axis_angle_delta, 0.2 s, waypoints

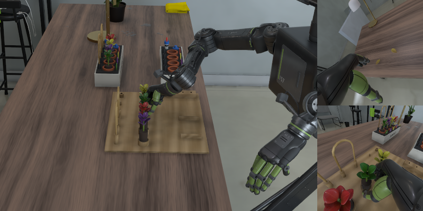R 518 -303 70, 49 9 -86, 15 -99 -2, 28, tips 15 17 124, 15 76 125, 6 44 74, -10 40 66, -22 39 60. L 368 422 258, 0 0 -100, -96 -26 0, 96, tips 15 12 123, 21 -106 124, 4 -106 125, -13 -107 122, -28 -104 102. Base. Camera 899 1297 1008, -23 -84 -49, -97 24 3

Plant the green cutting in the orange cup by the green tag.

right position: 0.6 0.0 -0.4; rotation: -0.26 -0.96 -0.01 0.1; gripper: 2.9; thumb: 0.0 0.0 0.0; index: 0.0 0.0 0.0; middle: 0.0 0.1 0.0; ring: 0.1 0.0 0.0; little: 0.0 0.0 0.0
left position: 0.0 0.0 0.0
